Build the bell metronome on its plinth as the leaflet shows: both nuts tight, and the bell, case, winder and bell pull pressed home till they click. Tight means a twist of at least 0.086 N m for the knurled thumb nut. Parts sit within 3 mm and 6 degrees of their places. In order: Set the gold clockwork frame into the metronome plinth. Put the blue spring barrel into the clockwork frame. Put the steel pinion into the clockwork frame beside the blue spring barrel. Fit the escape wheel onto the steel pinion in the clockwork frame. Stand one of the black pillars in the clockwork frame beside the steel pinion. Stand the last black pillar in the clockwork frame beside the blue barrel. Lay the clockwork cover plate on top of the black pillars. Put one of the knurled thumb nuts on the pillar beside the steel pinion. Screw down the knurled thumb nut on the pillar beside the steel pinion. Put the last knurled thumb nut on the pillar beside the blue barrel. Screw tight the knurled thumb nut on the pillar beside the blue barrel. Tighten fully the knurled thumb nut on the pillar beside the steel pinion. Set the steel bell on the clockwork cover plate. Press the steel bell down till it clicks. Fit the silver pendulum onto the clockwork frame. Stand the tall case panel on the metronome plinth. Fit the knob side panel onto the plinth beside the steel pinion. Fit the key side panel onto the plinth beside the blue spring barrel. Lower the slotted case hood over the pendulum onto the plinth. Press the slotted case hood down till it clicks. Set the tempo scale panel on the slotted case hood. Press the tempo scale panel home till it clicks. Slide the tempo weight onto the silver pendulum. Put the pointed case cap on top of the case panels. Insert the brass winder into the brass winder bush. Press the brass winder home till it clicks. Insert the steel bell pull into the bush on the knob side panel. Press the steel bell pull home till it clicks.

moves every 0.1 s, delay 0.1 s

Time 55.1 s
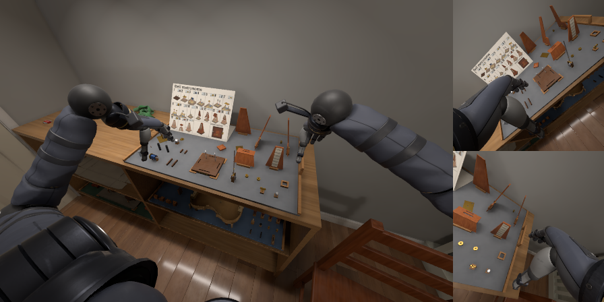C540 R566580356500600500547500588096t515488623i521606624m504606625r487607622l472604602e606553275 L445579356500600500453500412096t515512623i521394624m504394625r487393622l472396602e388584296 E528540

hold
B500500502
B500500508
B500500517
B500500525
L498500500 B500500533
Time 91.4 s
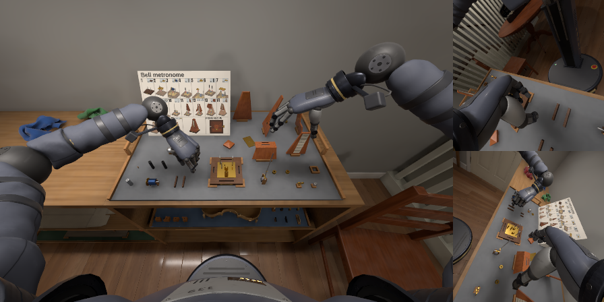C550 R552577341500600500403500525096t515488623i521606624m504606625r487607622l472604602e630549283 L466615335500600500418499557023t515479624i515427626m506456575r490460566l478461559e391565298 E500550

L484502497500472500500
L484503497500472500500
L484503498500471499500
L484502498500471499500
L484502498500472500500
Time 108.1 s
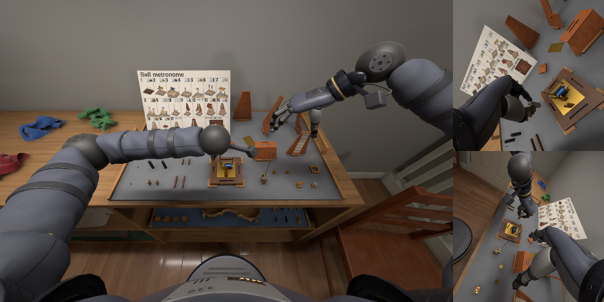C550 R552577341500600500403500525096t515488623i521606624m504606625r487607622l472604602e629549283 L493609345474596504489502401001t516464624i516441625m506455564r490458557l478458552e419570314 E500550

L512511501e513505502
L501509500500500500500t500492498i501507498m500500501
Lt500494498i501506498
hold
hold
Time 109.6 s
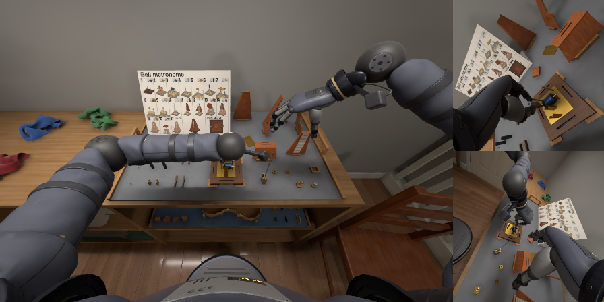C550 R552577341500600500403500525096t515488623i521606624m504606625r487607622l472604602e629549283 L498618346474596504492502400001t515464624i516441625m506456565r490458558l478459553e428574315 E500550

L500517500
L500515500m500500502l501500501
L499512500r500500501
L499508500
L500503500
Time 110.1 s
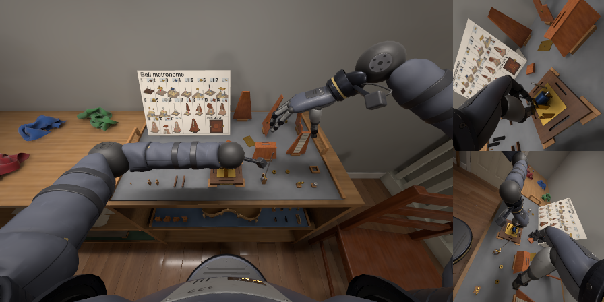C550 R552577341500600500403500525096t515488623i521606624m504606625r487607622l472604602e629549283 L498625346474596504492502400002t515465624i516441625m506456567r490458560l479460554e428577314 E500550

hold
hold
Lt500498500i500502500
Lt501500500i500501500
Lt500501500i500499500
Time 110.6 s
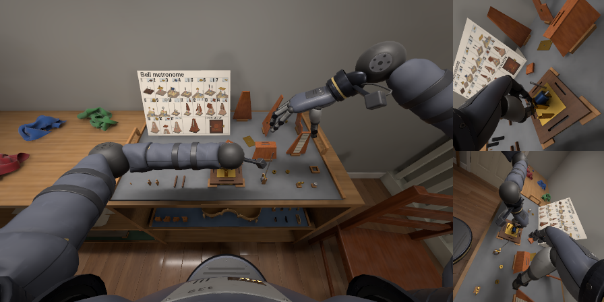C550 R552577341500600500403500525096t515488623i521606624m504606625r487607622l472604602e629549283 L498625346474596504492502400003t515465625i516440626m506456567r490458560l479459554e428578314 E500550

Lt500503500i500497500
hold
hold
hold
Lt500501500m500500502r500500502l500500501
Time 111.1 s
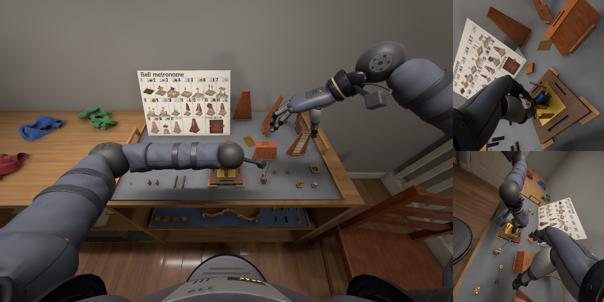C550 R552577341500600500403500525096t515488623i521606624m504606625r487607622l472604602e629549283 L498625346474596504492502400007t515468625i516437626m506456567r490458560l479459554e428578314 E500550

Lt500501500r500501503l500501503
Lm500500502r500501504l500501504
L500492500500499500500t500504500i500497500m500500502r500501503l501502503
L500479500500498499500m500500502r500500502l500500502e501489504
L493472504500495498500i499498500m500500502r500500502l500500502
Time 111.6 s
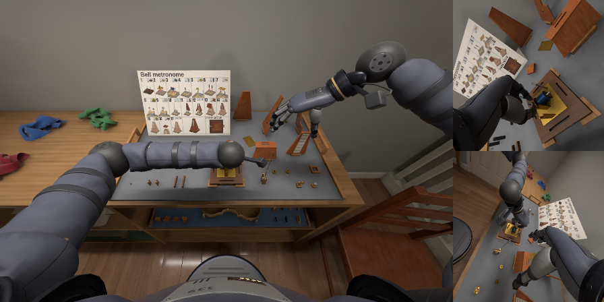C550 R552577341500600500403500525096t515488623i521606624m504606625r487607622l472604602e629549283 L498623346474596504493502400010t515470625i516436626m506456570r490460564l479461558e428577314 E500550

L480473512500490497500t500501500m500500502
L466481520500486495500i499499500m500500502
L457491526500485494500m500500502
L452498529500486495500e467496489
L451499530501486495500e468495488
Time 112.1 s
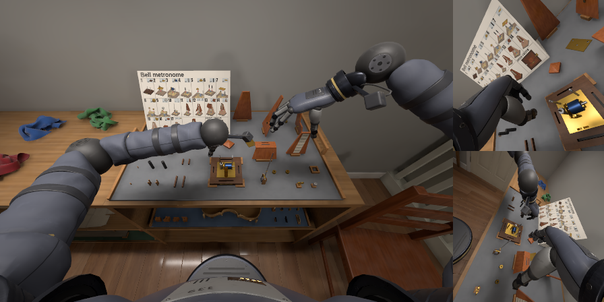C550 R552577341500600500403500525096t515488623i521606624m504606625r487607622l472604602e630549283 L484613355481598499514502401013t515472625i515434626m506456573r490459566l478461560e419573313 E500550

L451499530501485495500m500501501e471496487
L452502529501485495500e475498487
L452506529501486495500e478498488
L453511529502486495500
L454517528502485495500
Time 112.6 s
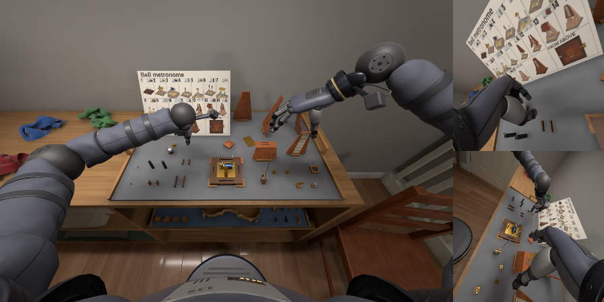C550 R552577341500600500403500525096t515488623i521606624m504606625r487607622l472604602e630549283 L455616373492600497542501409012t515472625i515434626m506457574r490459566l478461560e403571305 E500550

L456524526502485495500
L463528522503487496500
L473529516503491497500
L484523510502495498500
L493511504
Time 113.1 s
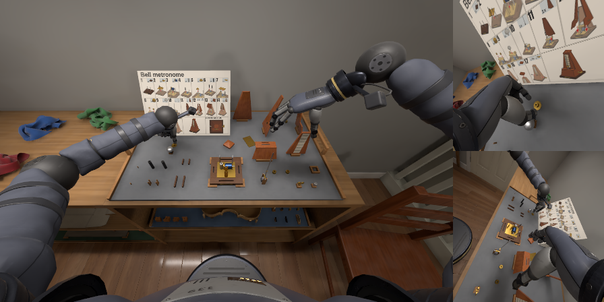C550 R552577341500600500403500525096t515488623i521606624m504606625r487607622l472604602e630549283 L439628383500600499559500419012t515472625i515434626m506457574r490459566l478461560e400576302 E500550

hold
hold
hold
L500507499500499500500
L500514499
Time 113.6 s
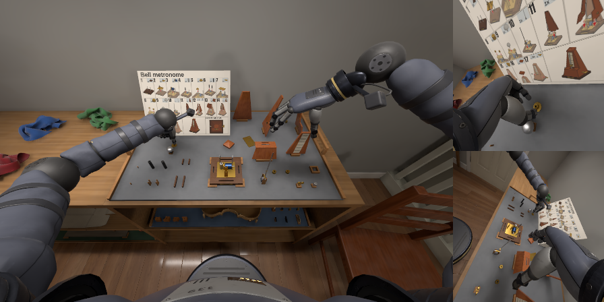C550 R552577341500600500403500525096t515488623i521606624m504606625r487607622l472604602e629549283 L438631383500600500560500420012t515472625i515434626m506457574r490459566l478461560e400577301 E500550

L500516499500500501500
L500513500e502501501
L501508500e501499501
hold
hold
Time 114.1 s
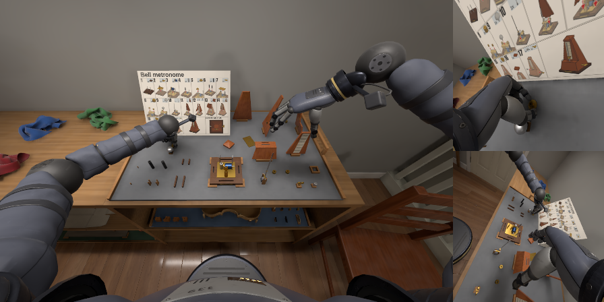C550 R552577341500600500403500525096t515488623i521606624m504606625r487607622l472604602e629549283 L438636383499600500560501420012t515472624i515434626m506457574r490459566l478461560e401579301 E500550

Lt500495500i500505500
hold
Lt500494500i500506500
Lt500495500i501506500
Lt500495500i501507500
Lt500495500i501507500
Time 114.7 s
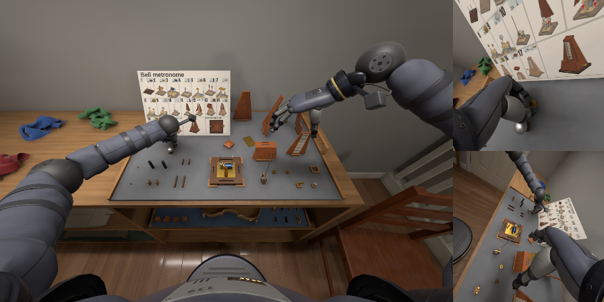C550 R552577341500600500403500525096t515488623i521606624m504606625r487607622l472604602e629549283 L438636383499600500560501420004t515467625i515439626m506457574r490459566l478461560e401578301 E500550

Lt500498499i500504499
R500500500 Lt500494498i501507497m500500499r500500499l501500499
Lt501490496i502511495m500500497r500500497l501500497
Lt501487495i502512495
Lt501488496m500500497r500500497
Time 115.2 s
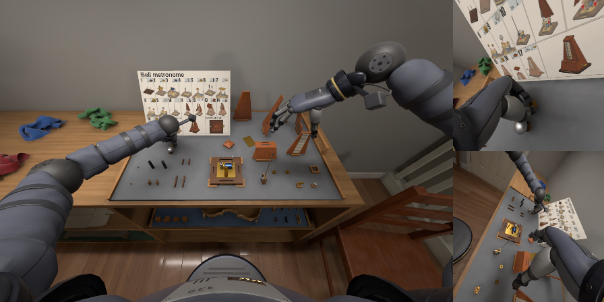C550 R552577341500600500403500525096t515488623i521606624m504606625r487607622l472604602e629549283 L438636383499600500560501420000t515465624i516443626m506457572r490459564l479461558e401579301 E500550

L500498500m500500497r500500497l501499497
L500494500m500500497
L499488500m500500497r500500497
L499486500m500500497r500499497l500500498
L500490500
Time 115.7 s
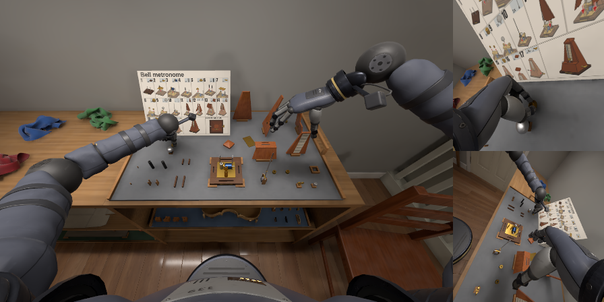C550 R552577341500600500403500525096t515488623i521606624m504606625r487607622l472604602e629549283 L438633383499600500560501420000t515465624i516442626m507456568r490459560l479460554e401577301 E500550

Lm500500497r500499497l500500498
hold
Lm500500497r500499498l500499498
L501499499
L506492496500504500500
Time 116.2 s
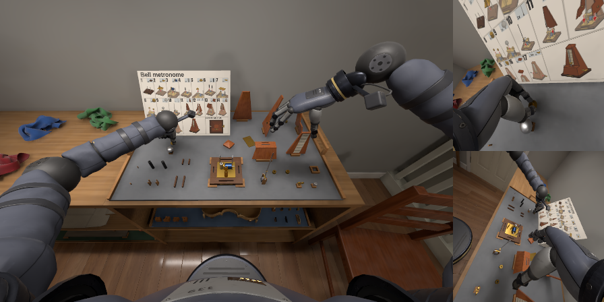C550 R552577341500600500403500525096t515488623i521606624m504606625r487607622l472604602e629549283 L438631383499600500560501420001t515465624i516442626m507456564r490458557l479459552e401577301 E500550

L512483492500509500500t502488497m500499499r499499499l500499499
L520472487500515500500
L526465484500519500500
L529463482500521500500
L531466481499521500500e494485501
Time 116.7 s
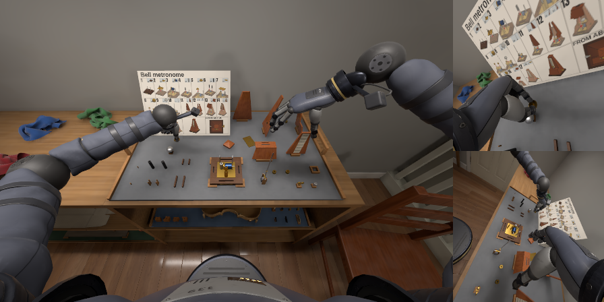C550 R552577341500600500403500525096t515488623i521606624m504606625r487607622l472604602e629549283 L448619377499600501539501408001t515465625i516442626m507455563r489457556l478458550e397573300 E500550

L533473479499521500500e497487502
L536481477499521500500e500491503
L540489475500521499500
L542495475500521499500
L542501474499521500500
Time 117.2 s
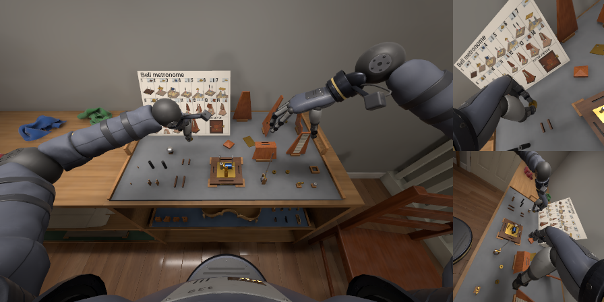C550 R552577341500600500403500525096t515488623i521606624m504606625r487607622l472604602e629549283 L467608365499600501501501400001t515465625i516442626m507455563r489457556l478458550e396568301 E500550

L542505474499521500500
L543509474500521500500
L542512474500521500500e513507507
L539515475500520499500e513507506
L534517478500518499500
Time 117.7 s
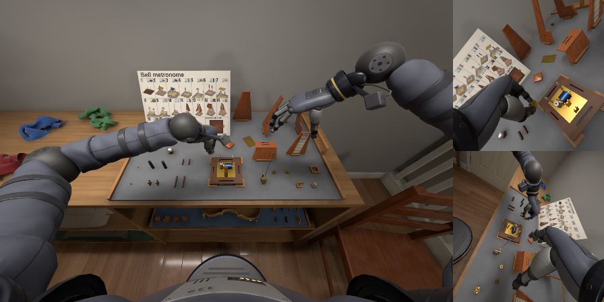C550 R552577341500600500403500525096t515488623i521606624m504606625r487607622l472604602e629549283 L492613350499600501460501408001t515465625i516442626m507455563r489457556l478458550e404572306 E500550

L522517486500511500500
L509514495500504500500
L501509499
hold
L499500500500500499500
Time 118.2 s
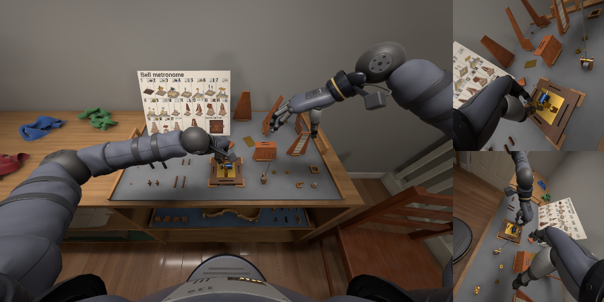C550 R552577341500600500403500525096t515488623i521606624m504606625r487607622l472604602e630549283 L497619347499600501451500413001t515465625i516442626m507455563r489457556l478458550e407576306 E500550

hold
hold
L501501500
L501503500
L500504500
L500505500
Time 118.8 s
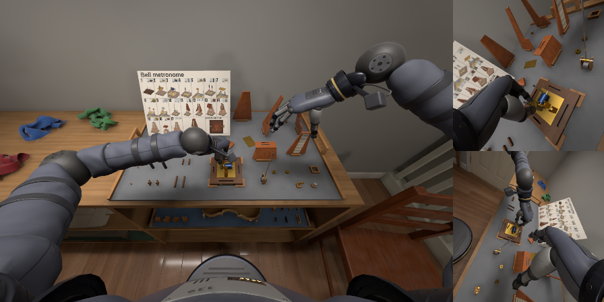C550 R552577341500600500403500525096t515488623i521606624m504606625r487607622l472604602e629549283 L498620347500600501451501413001t515465625i516442626m507455563r489457556l478458550e407577306 E500550

L500507500
L500510500
L499510500
hold
L499510500
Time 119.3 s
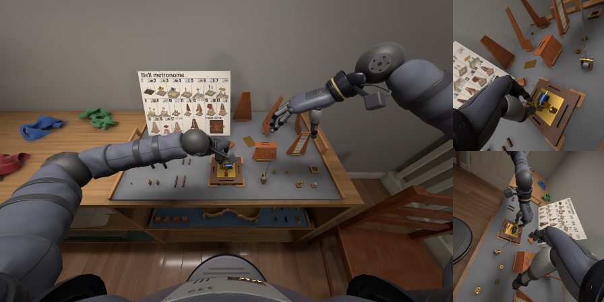C550 R552577341500600500403500525096t515488623i521606624m504606625r487607622l472604602e630549284 L498620347500600502450502413001t515465625i516443626m507455563r489457556l478458550e407577306 E500550

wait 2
L499504500
L499499500
L499497500
L500496500
L500497499
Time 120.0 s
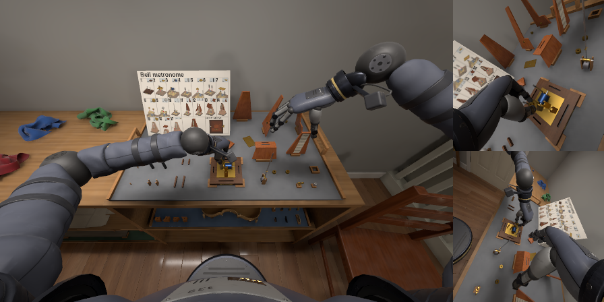C550 R552577341500600500403500525096t515488623i521606624m504606625r487607622l472604602e629549283 L498619346499600501451501413001t515465625i516442626m507455563r489457556l478458550e407577305 E500550

hold
hold
hold
L498500500501500496500
L497499500502500492500
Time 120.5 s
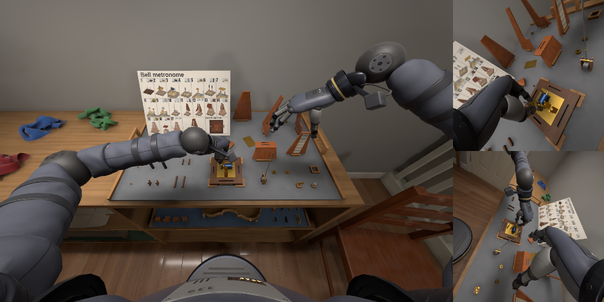C550 R552577341500600500403500525096t515488623i521606624m504606625r487607622l472604602e629549283 L498619347502600502451502413001t515465625i516442626m507455563r489457556l478458550e406577305 E500550

L497499499502500493500
hold
hold
hold
hold
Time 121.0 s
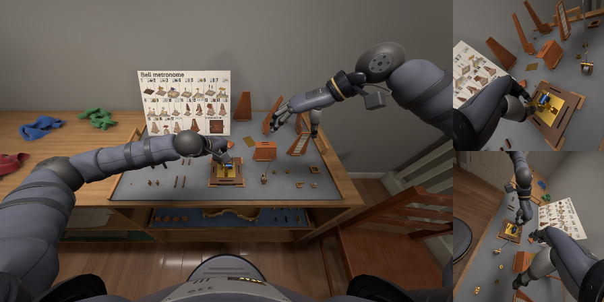C550 R552577341500600500403500525096t515488623i521606624m504606625r487607622l472604602e629549283 L497619347508600503451507413001t515465625i516442626m507455563r489457556l478458550e403578302 E500550

L500502500
L500504500
L500506500
L500506500
L500508500
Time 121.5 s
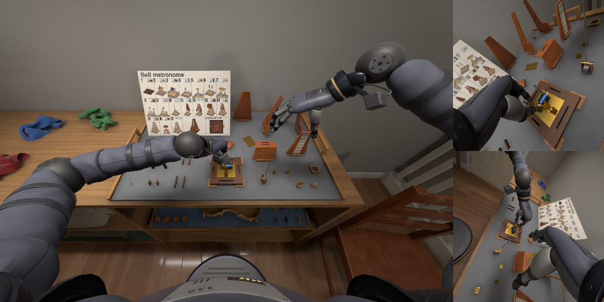C550 R552577341500600500403500525096t515488623i521606624m504606625r487607622l472604602e630549283 L497620347508600504451507413001t515465625i516442626m507455563r489457556l478458550e403579302 E500550

L500510500
L499511500
hold
hold
L499504500
L499499500e500496502
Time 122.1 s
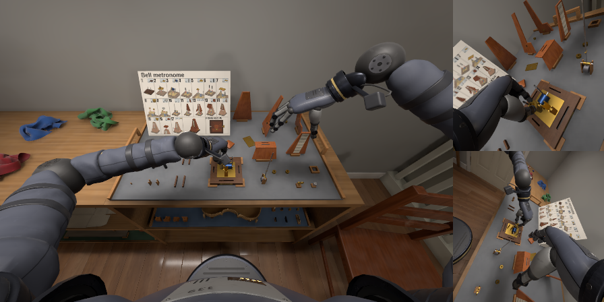C550 R552577341500600500403500525096t515488623i521606624m504606625r487607622l472604602e630549284 L497620347508600504451508413001t515464625i516442626m507455563r489457556l478458550e403579303 E500550

L500497501e500494503
L500496500
hold
hold
hold
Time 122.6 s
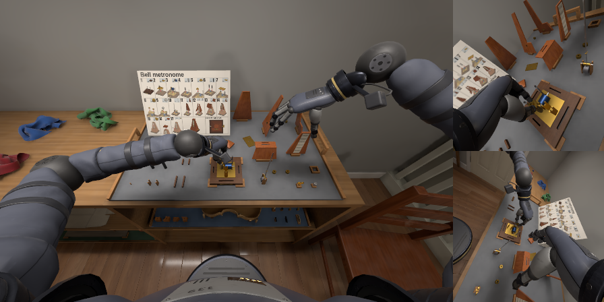C550 R552577341500600500403500525096t515488623i521606624m504606625r487607622l472604602e629549283 L497619347508600503451507413001t515464625i516442626m507455563r489457556l478458550e403577303 E500550

hold
L500501500
L499502499
L499502498
L500501499
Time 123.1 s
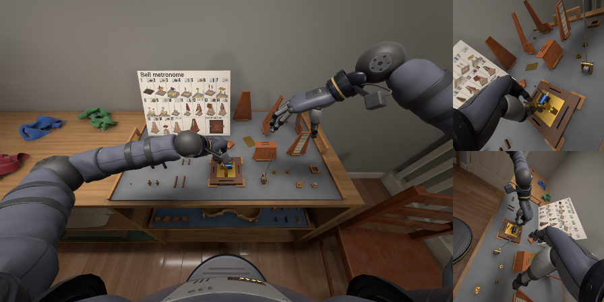C550 R552577341500600500403500525096t515488623i521606624m504606625r487607622l472604602e629549283 L497619347508600503451507413001t515464625i516442626m507455563r489457556l478458550e403578303 E500550

L500503500
L500505500
L500507499
L500508499
hold
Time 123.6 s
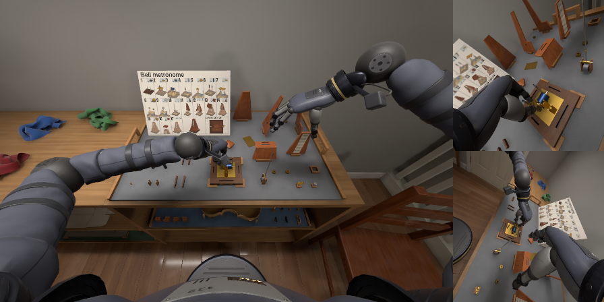C550 R552577341500600500403500525096t515488623i521606624m504606625r487607622l472604602e629549283 L497621346508600503451507413001t515464625i516442626m507455563r489457556l478458550e403579302 E500550

hold
L500501500
hold
Lt500492497i501510497
Lt500497499i501503499
Lt500501500i500499500
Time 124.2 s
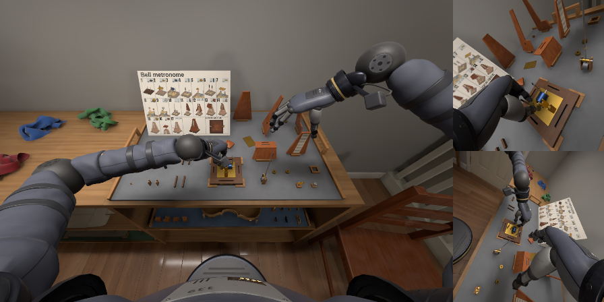C550 R552577341500600500403500525096t515488623i521606624m504606625r487607622l472604602e629549283 L497622346508600503451507413001t515464624i516442626m507455563r489457556l478458550e403579302 E500550

Lt500502500i500498500
Lt500504500i499496500
Lt500505500i499496500
Li499496500
Lt500504501i500498500
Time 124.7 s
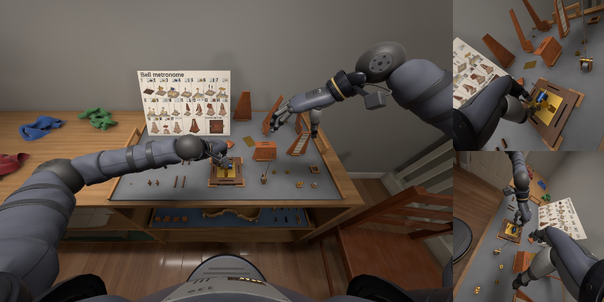C550 R552577341500600500403500525096t515488623i521606624m504606625r487607622l472604602e629549283 L497622346508600503451507413005t515467624i515438626m507455563r489457556l478458550e403579302 E500550

L500497500t500506501i500497500m500500502r500501501l500501501
L500485500500499500500t500506500m500502504r500501502l501503503
L498472500500497501500t500503500m500501507r500502506l500501504
L484471501499494501500t500499500m500500504r500501505l501502504
L468478502499491501500t500498500m500500503l501501505
